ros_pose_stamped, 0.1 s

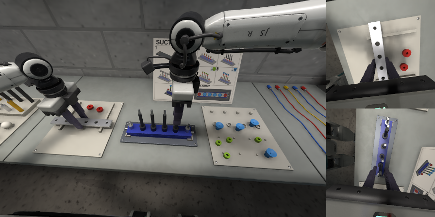R 414 -28 115, 0 0 -100, 100 -1 0, 30. L 437 377 23, 0 0 -100, 100 -1 0, 35. Base. Head 3 47. Camera 150 5 445, 68 4 -74, 6 -100 0
right_pose: {position: {x: 0.4143, y: -0.0282, z: 0.1152}, orientation: {x: 0.709, y: 0.705, z: -0.002, w: 0.001}}
right_gripper: {position: 0.0304}
left_pose: {position: {x: 0.4372, y: 0.3766, z: 0.0232}, orientation: {x: 0.711, y: 0.703, z: 0.000, w: 0.000}}
left_gripper: {position: 0.0353}
base: {forward: 0.0000, left: 0.0000, turn_left: 0.000}
head: {pan: 0.059, tilt: 0.826}

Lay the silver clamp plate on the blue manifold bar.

right_pose: {position: {x: 0.4143, y: -0.0282, z: 0.1491}, orientation: {x: 0.706, y: 0.708, z: -0.002, w: 0.001}}
left_pose: {position: {x: 0.4372, y: 0.3756, z: 0.0642}, orientation: {x: 0.711, y: 0.703, z: 0.001, w: 0.001}}
left_gripper: {position: 0.0006}
